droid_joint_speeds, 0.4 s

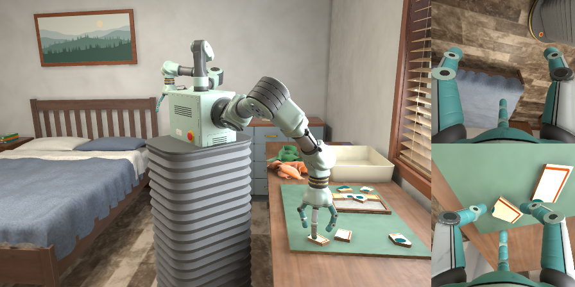R joints 53 122 -100 123 -111 52 -105, 95 -564 54, 0 0 -100, 6 -100 0, 66, tips 0 -41 146, 36 20 147, -35 21 147. L joints 109 22 67 110 26 121 91, 164 587 324, 0 0 -100, 0 -100 0, 142, tips 0 82 147, 71 -41 147, -71 -41 147. Torso joints 369. Base. Camera -708 -1206 584, 54 81 -23, 83 -56 -3

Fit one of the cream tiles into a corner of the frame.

[0.04, -0.13, -0.17, -0.07, -0.12, -0.13, 0.16, 0.65, 0.000, 0.020, 0.000, -0.019, -0.010, -0.002, 0.020, -0.012, -0.003, 0.00, 0.00, 0.00, 0.00, 0.00, 0.00, 0.00, 0.00, 0.000, 0.000, 0.000, 0.000, 0.000, 0.000, 0.000, 0.000, 0.000, 0.000, 0.000, 0.000, 0.000]
